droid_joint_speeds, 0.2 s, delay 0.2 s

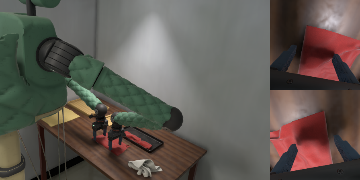R joints 56 44 -105 113 49 -67 -10, 512 -152 39, 0 1 -100, -100 -1 0, 82. L joints 55 29 -104 108 49 -73 0, 509 6 37, 0 0 -100, 100 1 0, 80. Torso joints 936. Base. Camera -443 -1088 957, 71 60 -35, 67 -74 9

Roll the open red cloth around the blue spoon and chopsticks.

[-0.04, -0.04, -0.01, -0.07, -0.03, 0.02, -0.01, 0.23, -0.03, -0.02, -0.02, -0.07, -0.03, 0.05, -0.02, 0.26, 0.000, 0.000, 0.000, 0.00]
